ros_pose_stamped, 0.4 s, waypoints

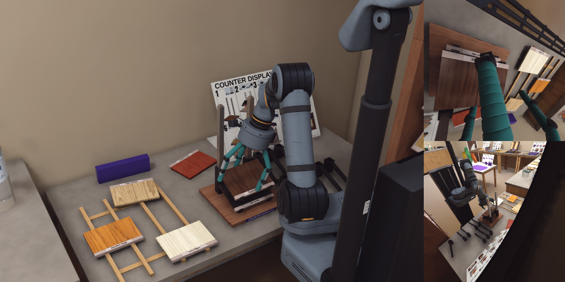R 462 106 111, 6 33 -94, -89 45 10, 128. Base. Camera -569 798 1037, 73 -43 -53, -51 -86 0
pose: {position: {x: 0.4624, y: 0.1058, z: 0.1105}, orientation: {x: -0.506, y: 0.845, z: 0.128, w: 0.115}}
gripper: {position: 0.1280}
base: {forward: 0.0000, left: 0.0000, turn_left: 0.000}

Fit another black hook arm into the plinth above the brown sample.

pose: {position: {x: 0.4645, y: 0.1054, z: 0.1290}, orientation: {x: -0.506, y: 0.845, z: 0.128, w: 0.115}}
base: {forward: 0.0000, left: 0.0002, turn_left: 0.000}
